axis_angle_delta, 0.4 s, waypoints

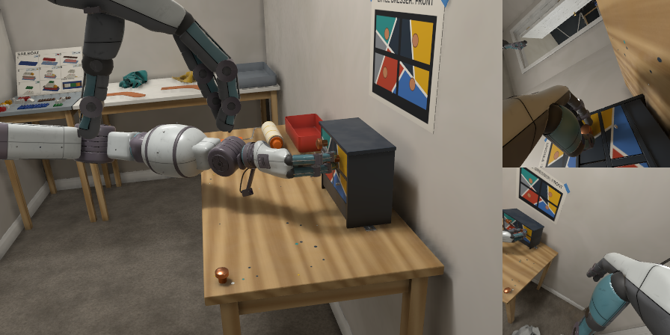R 687 -249 414, 0 0 -100, 100 0 0, 119, tips 21 -14 152, 30 130 154, 6 130 155. L 995 217 152, 100 1 0, -1 97 -25, 17, tips 22 -40 153, 33 -76 154, 9 -78 154. Base. Camera 749 -716 536, 7 92 -38, 99 -10 -7

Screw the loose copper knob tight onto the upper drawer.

right position: 0.0 0.0 0.0; thumb: 0.0 0.0 0.0
left position: 0.1 -0.1 0.1; rotation: 1.00 0.01 0.00 37.0; gripper: 0.1; thumb: 0.0 -2.4 -0.8; index: -0.1 1.0 -0.3; middle: 0.0 1.3 -0.5
base: 0.0 0.0 0.0
